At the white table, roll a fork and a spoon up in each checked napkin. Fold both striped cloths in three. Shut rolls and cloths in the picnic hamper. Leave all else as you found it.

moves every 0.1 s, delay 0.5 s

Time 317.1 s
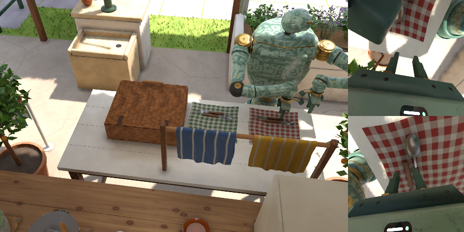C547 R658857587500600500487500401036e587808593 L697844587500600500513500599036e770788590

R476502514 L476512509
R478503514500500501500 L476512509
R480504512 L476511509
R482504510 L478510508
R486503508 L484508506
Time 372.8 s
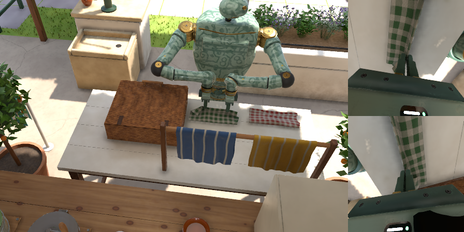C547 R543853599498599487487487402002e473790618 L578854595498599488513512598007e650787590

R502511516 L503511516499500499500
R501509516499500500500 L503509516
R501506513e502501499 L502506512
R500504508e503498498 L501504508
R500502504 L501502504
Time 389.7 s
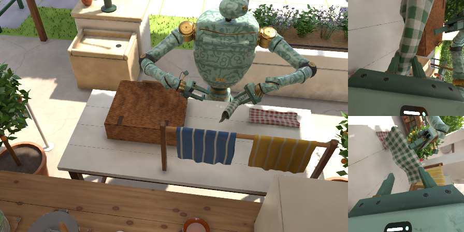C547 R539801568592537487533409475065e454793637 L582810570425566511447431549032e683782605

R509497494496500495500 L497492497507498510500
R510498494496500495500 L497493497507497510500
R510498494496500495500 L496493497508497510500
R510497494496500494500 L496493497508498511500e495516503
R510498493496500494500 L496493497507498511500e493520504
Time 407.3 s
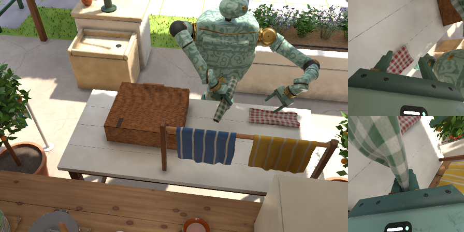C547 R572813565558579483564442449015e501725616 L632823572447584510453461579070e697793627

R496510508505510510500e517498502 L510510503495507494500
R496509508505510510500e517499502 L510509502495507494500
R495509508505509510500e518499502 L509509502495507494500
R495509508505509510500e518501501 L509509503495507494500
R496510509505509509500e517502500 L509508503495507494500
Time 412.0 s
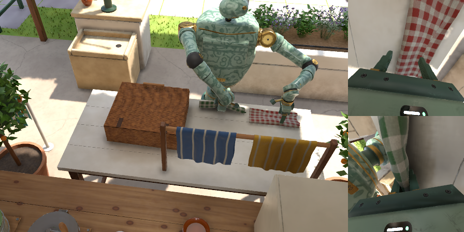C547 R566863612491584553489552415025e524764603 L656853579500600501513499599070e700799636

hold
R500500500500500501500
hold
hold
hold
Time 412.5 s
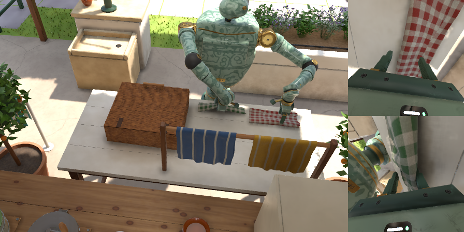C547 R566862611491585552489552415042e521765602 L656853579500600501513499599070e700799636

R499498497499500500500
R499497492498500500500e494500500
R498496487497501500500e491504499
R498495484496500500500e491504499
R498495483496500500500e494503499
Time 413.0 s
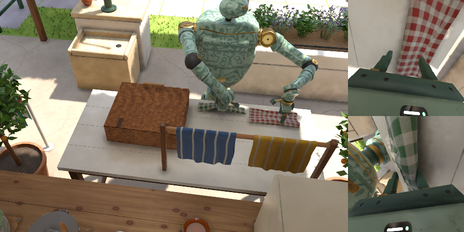C547 R566861611490585552489551415042e521765603 L656853579500600501513499599070e700799636

R497495483495500501500e496498500
R496492485494500501500
R495490487493500501500
R494489488492500501500
R493487490492500501500
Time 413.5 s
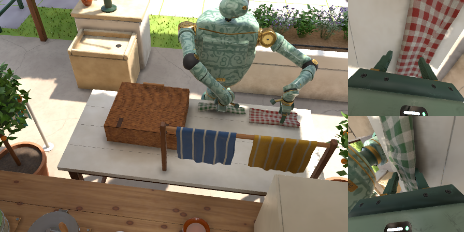C547 R565860606490587549488548413042e518766602 L656853579500600501513499599070e700799636

R493487491492499499500
R492488491493498498500
R492489491494497497500
R492489491494497496500
R491490492493496496500
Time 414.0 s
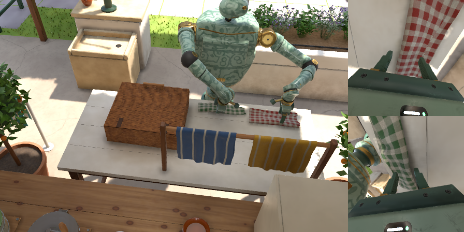C547 R563855598489592538488537408042e516761602 L656853579500600501513499599070e700799636

R490490493493496496500
R489491493494497495500
R489491494494497495500
R488492494494496496500
R489494496495496496500
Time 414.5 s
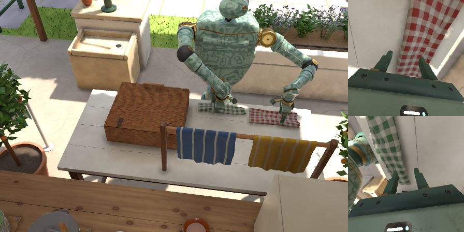C547 R559849593492596525493525403042e510753604 L656853579500600501513499599070e700799636

R492495497496498497500
R495497499497499498500
R497499499
R499499500
hold
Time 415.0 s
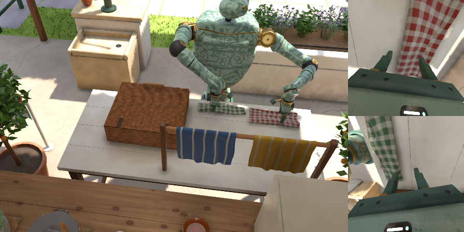C547 R553844589498599514500514401042e499747606 L656853579500600501513499599070e700799636

hold
L498502502
L496504503499501500500
L495507504
L496509504e497509503
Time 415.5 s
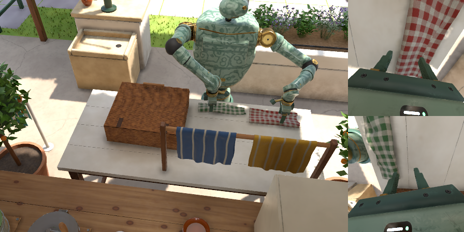C547 R550843588502600509504509400042e495745608 L656853579500600501513499599070e700799636

L497510502
L498512501
L499512501
L499512501
L499511500
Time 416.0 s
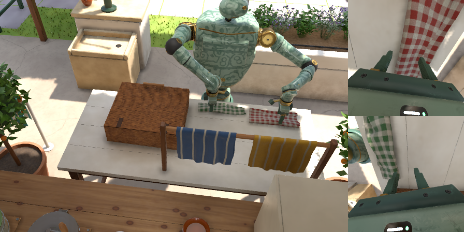C547 R550843588502600509504509400042e495745608 L655855580500600500514500599070e700800637

L500510500
L500508501
L500505501
L500502500
hold
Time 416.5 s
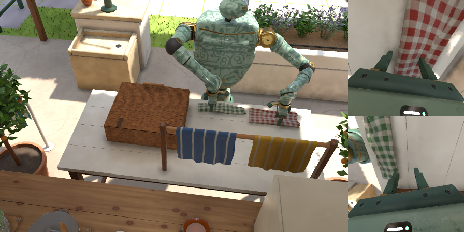C547 R550843588502600509504509400042e495745608 L654862580500600500514500599070e698805638

hold
hold
L500499501499500500495
hold
L500500500500500500495
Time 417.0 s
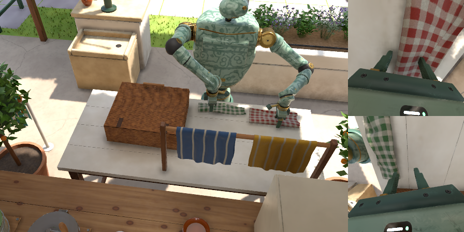C547 R550843588502600509504509400042e495745608 L654865580500600500514500599070e697807639

L500500500
L500500500500500500495
hold
L500499501500500500495
hold
L500500500500500500495
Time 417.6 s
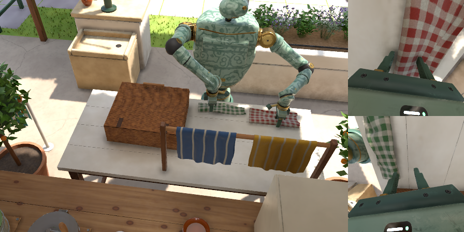C547 R550843588502600509504509400042e495745608 L654865580500600499514501599060e697807639

L500500500
L500499500500500500495
hold
L500500501500500500495
hold
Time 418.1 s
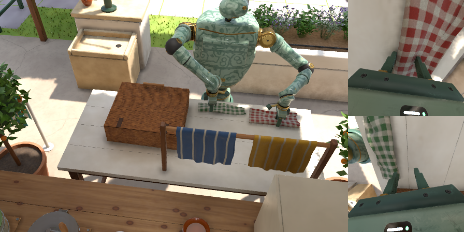C547 R550843588502600509504509400042e495745608 L654865580500600499514501599050e697807639

L499500500500500500495
hold
L500501500
hold
L500501500500500500495
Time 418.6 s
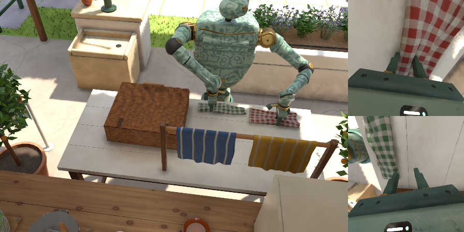C547 R550843588502600509504509400042e495745608 L654865580500600500514500599035e697807639

hold
hold
L500502500
L500502500499502500495
hold
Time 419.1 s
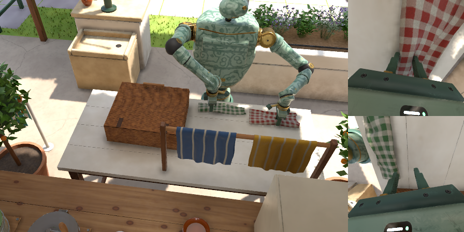C547 R550843588502600509504509400042e495745608 L654865580500600500513500599036e697807639

hold
L500502499500502500495
hold
hold
hold
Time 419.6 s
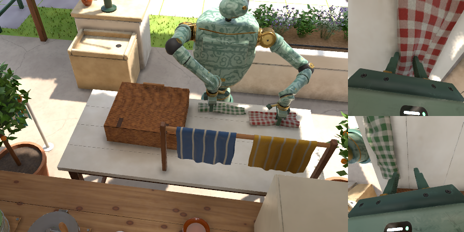C547 R550843588502600509504509400042e495745608 L654864581500600500512500599038e697806639

hold
hold
L500501500500501500495
R500499500500500500523 L500500501
R498497498498498501500 L500494500500500500495
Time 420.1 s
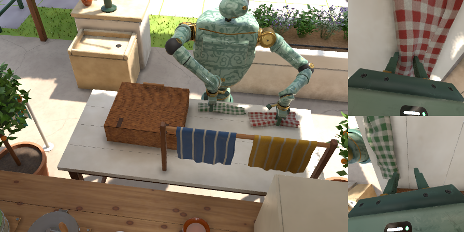C547 R550843588502600509504509400042e495745608 L654864580500600500512500599038e697806639

R497493495496495501500 L499486500500501500500
R496488493494493500500 L499477500
R496483492493491498500 L499470499500501500495
R497478493494490496500 L499468499500500500500
R498484496497493496500 L499479499500499500495
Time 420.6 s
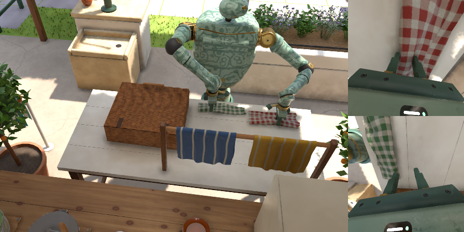C547 R550842588502600509504509400046e495745608 L654865580500600500513500599034e697807639

hold
L500500501501500500495
L500500501
R500499501 L499499500500500500496
hold
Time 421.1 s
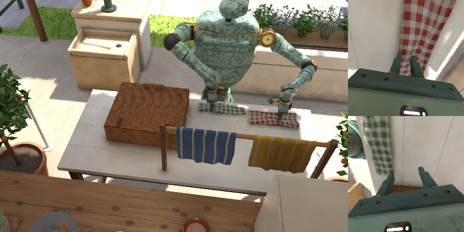C547 R548835584503600499518498402065e492739611 L653852580500600499514501599024e699800636

L500500500500500500497
hold
L500500500500500500540
L500501500500500500540
L499503499500500500540
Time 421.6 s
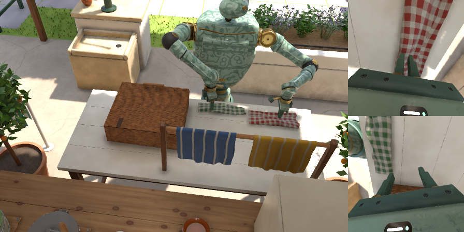C547 R548834584505600498520498402065e490739612 L653850580500600500513500599010e700799635

L499505499500500500524
L499508498
L499509498
L499510499
L499510500
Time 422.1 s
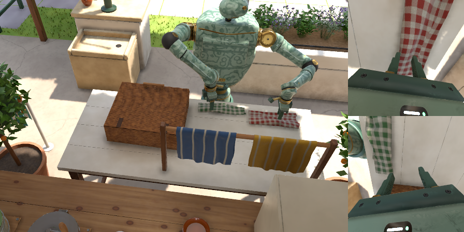C547 R548833584505600499520498402065e490739612 L653850579500600500513500599031e699799635

L500509500
L500509500
L500510500
L500510500
L500509500
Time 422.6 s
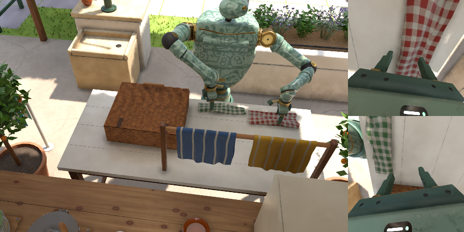C547 R548833584505600499520498402065e490739612 L653854578500600500513500599068e698802635

L500509501
L500509501
L500507500
L500505500
L499503500
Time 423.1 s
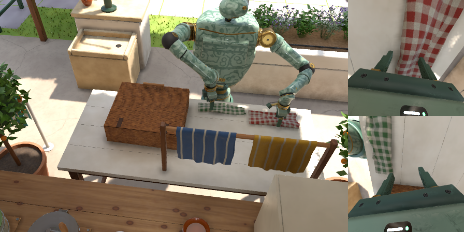C547 R548833584505600499520498402065e490739612 L653861578500600500513500599068e697805636

hold
hold
hold
hold
L500501501
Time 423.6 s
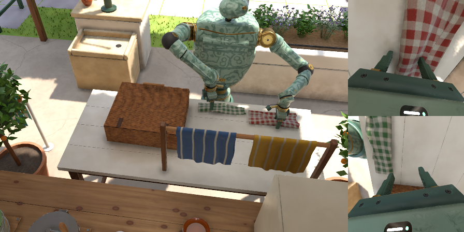C547 R548833584505600499520498402065e490739612 L653865578500600500513500599068e696807637

L500503501
L500503500
L500503500
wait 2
L500503500499500500495
hold
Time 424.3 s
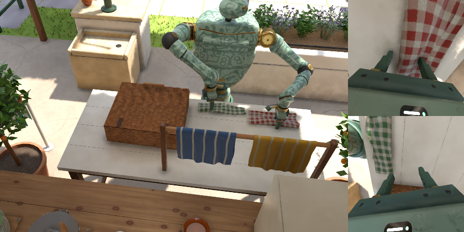C547 R548833584505600498520497402065e490739612 L652866578500600500513500599068e695808637

L500503500499500501495
hold
L500502500499500500495
hold
L500502500499500500495
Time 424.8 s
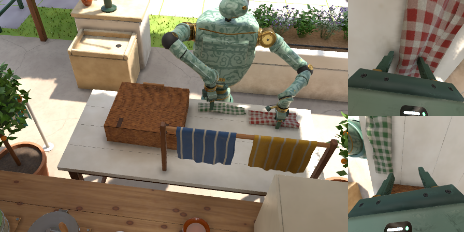C547 R548833584505600498520497402065e490739612 L652866578500600500514500599064e695808636

hold
L500502500500500500495
hold
L500502499499500500495
hold
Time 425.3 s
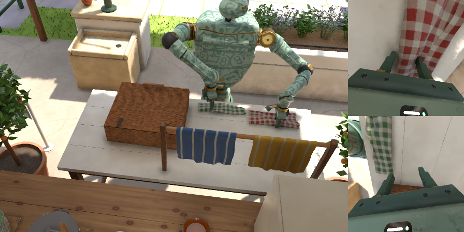C547 R548833584505600498520497402065e490739612 L652866578500600500514500599050e695808637

L500503500500500500495
hold
L500503500499500501495
L500502500
L501503500500500500500
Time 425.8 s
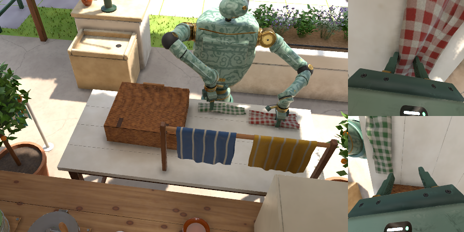C547 R548833584505600498520497402065e490739612 L652866578500600500513500599040e695808636

hold
L500503500500500500495
hold
hold
hold
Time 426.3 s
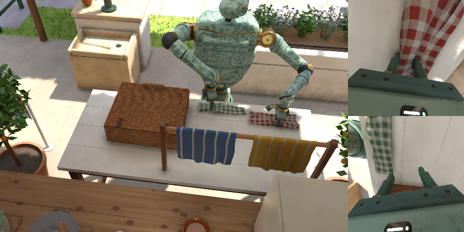C547 R548833584505600498520497402065e490739612 L652866578500600500513500599034e695807637

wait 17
L501499500
L501495500499500500500
L500489501
L499485501
L500483500
L500483500
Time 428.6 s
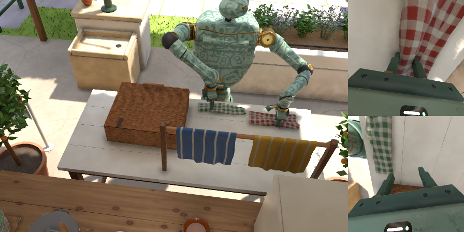C547 R548833584505600498520497402065e490739612 L652866578500600501513499599034e695808636

L500484501
L499485501
L498484500
L498484500500499500500
L498485500
